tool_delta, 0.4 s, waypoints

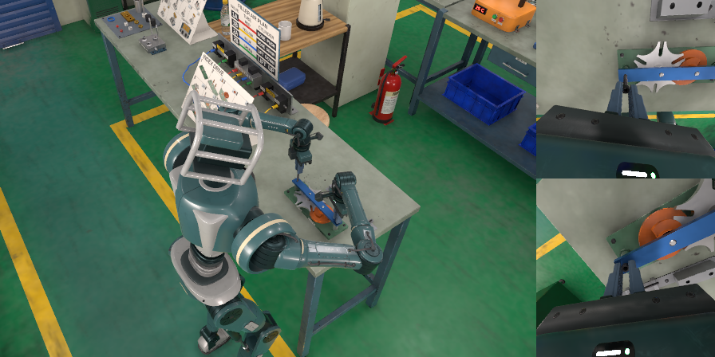R 280 1387 1062, 0 100 0, -34 0 94, 12. L 141 1331 1262, 0 100 0, 34 0 -94, 12. Base. Camera 1467, 1 74 67, 100 -1 0

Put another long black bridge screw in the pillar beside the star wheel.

R499500500500500500488 L500500509500500500489 B500500500
